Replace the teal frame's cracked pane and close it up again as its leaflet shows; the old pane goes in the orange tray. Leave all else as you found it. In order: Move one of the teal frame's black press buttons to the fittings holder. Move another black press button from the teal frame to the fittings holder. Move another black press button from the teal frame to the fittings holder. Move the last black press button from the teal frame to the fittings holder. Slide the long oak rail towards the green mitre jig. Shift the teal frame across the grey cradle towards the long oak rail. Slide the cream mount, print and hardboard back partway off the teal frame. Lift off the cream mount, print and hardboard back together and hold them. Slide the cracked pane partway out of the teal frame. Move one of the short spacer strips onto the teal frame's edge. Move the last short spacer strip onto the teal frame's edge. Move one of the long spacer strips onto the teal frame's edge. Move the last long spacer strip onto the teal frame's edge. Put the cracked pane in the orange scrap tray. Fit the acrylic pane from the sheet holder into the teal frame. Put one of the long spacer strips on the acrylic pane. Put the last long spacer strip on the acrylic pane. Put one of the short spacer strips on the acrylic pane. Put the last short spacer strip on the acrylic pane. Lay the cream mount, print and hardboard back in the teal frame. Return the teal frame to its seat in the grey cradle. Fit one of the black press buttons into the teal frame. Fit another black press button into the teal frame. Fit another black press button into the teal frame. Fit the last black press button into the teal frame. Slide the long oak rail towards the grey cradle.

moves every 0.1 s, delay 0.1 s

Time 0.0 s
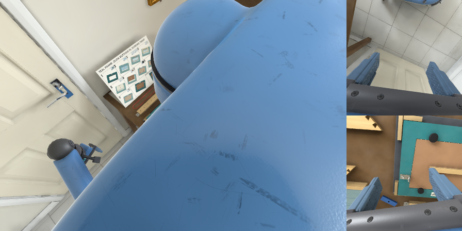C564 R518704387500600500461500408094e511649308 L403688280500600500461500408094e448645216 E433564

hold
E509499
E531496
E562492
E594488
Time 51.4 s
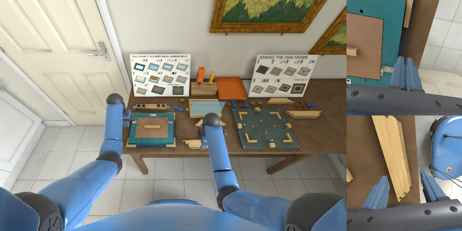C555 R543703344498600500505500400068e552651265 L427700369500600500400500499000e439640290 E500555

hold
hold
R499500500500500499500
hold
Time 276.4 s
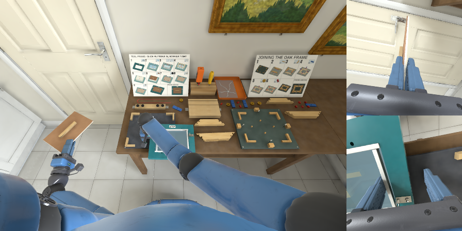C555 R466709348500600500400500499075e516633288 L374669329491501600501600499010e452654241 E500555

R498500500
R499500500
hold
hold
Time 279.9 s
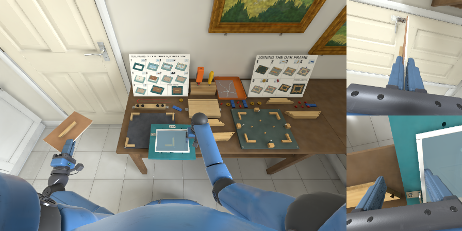C555 R531709348500600500400500499075e548650270 L374669329491501600501600499010e452654241 E500555

R492491504
R493485507
R493482509
R494483508
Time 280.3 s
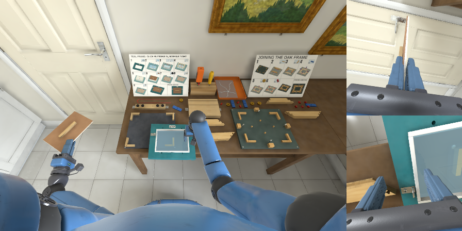C555 R527705350500600501400500499075e546649273 L374669329491501600501600499010e452654241 E500555

R496489505
hold
hold
hold
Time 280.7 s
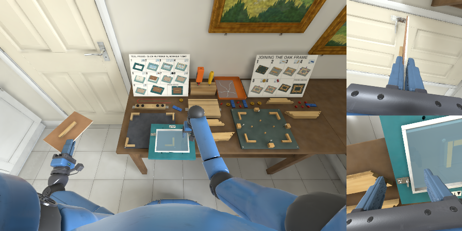C555 R526701352500600500400500499075e546648275 L374669329491501600501600499010e452654241 E500555

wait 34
R500500500500500500460
R500500500500500500460
R500499500500500500460
R500499500500500500460
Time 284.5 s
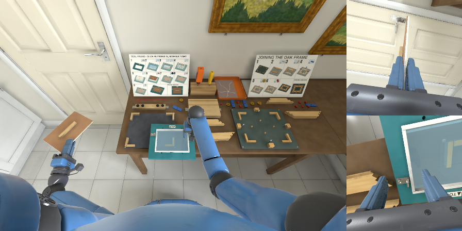C555 R526701352500600500400500499053e546648275 L374669329491501600501600499010e452654241 E500555

R500500500500500500461
hold
hold
hold
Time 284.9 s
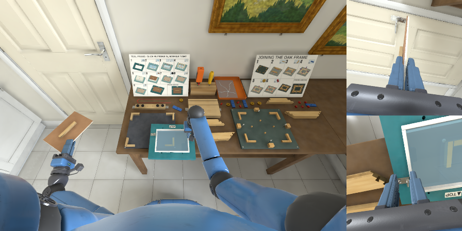C555 R526701352500600500400500499017e546648275 L374669329491501600501600499010e452654241 E500555

R500498500 L502500500
R500488500 L514503504499505499500
R498477502 L529507508498512498500
R489477511 L541510511497516497500
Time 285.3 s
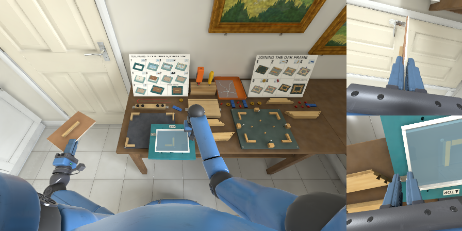C555 R525696353500600500400500499014e545648276 L380671331499503600502600497010e452654240 E500555

R479483522501500501500 L548512513497519497500
R473487529 L551514514497521497500
R470488533501500502500 L551514513496521496500
R469488534502500502500 L552513511496522496500
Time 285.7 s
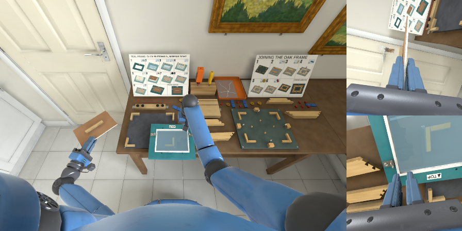C555 R514689365498600502400498499014e539641288 L402677337530508595506599490010e451654240 E500555

R469488533 L554511508495524496500
R474490527502500501500 L554509502492523496500
R481492520 L554507496489522497500
R490495510501500501500 L554503492488522497500
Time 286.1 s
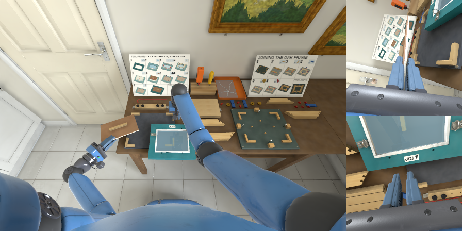C555 R503686376497600504400497499014e534633298 L424681339558514580507597478010e449654241 E500555

R497498503 L553501489489520497500
R501500500 L553500490492515498500
L552499492496508499500
L551499494498504499500
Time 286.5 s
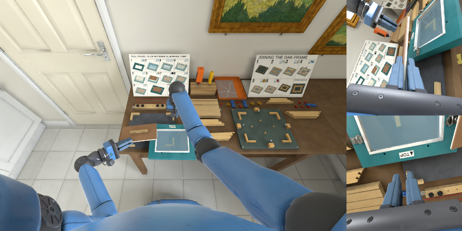C555 R502685378496600504400496499014e532630301 L450682335577523559501592462010e451654236 E500555

L551499495499503499500
L550499495499503499500
L550499495499503499500
L549500496499502499500
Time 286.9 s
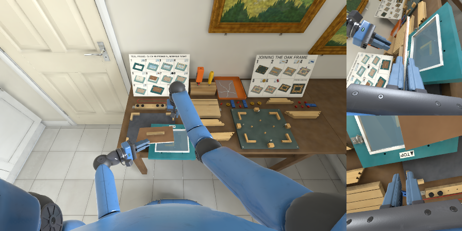C555 R502685378496600504400496499014e532630301 L473682333580524555500591459010e452652227 E500555

L546500496499502499500
L535503499
L523507503500501500500
L512511507
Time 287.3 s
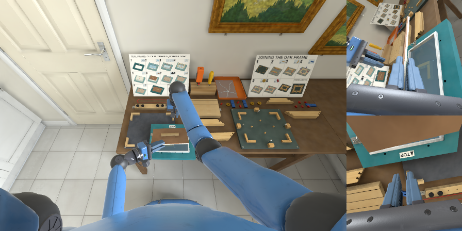C555 R502685378496600504400496499014e532630301 L489684333581525553500591458010e447652225 E500555

L504514510
L500509508500500499500
hold
hold
